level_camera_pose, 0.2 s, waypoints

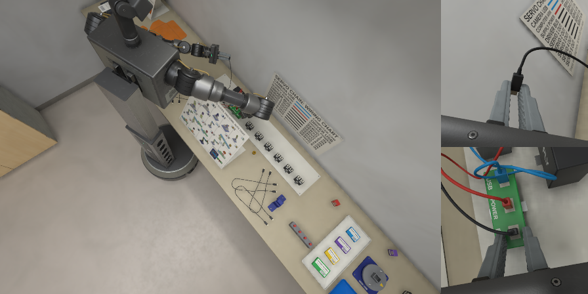R 241 1442 757, -30 88 36, 78 0 63, 23. L 126 1196 1023, 98 0 -21, -11 85 -51, 12. Base. Camera 2284, 6 94 32, 100 -6 0
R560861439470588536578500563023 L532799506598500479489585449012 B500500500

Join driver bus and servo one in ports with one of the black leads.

R560859439 L532799506598500479489585449000
